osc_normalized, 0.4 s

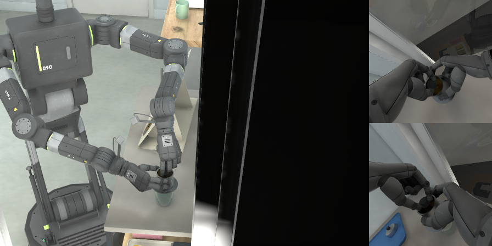R 621 203 131, 7 94 -34, 100 -7 0, 53, tips 16 14 124, 24 81 126, 7 82 126, -10 43 56, -22 42 51. L 621 202 160, -2 1 -100, -97 24 2, 5, tips 5 -32 124, 25 -58 125, 7 -45 70, -10 -42 62, -22 -40 56. Base. Camera 1769 -350 1311, -70 38 -60, 46 89 3

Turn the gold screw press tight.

[0.000, 0.000, 0.000, 0.000, 0.000, 0.000, 0.21, 0.000, 0.000, 0.000, 0.000, 0.000, 0.000, 0.000, 0.000, 0.000, 0.000, 0.000, 0.000, 0.000, 0.000, 0.000, 0.000, 0.000, 0.000, 0.000, 0.000, 0.000, 0.89, -0.075, 0.110, 0.026, 0.058, -0.108, 0.032, 0.000, 0.000, 0.000, 0.000, 0.000, 0.000, 0.000, 0.000, 0.000, 0.000, 0.000, 0.000]
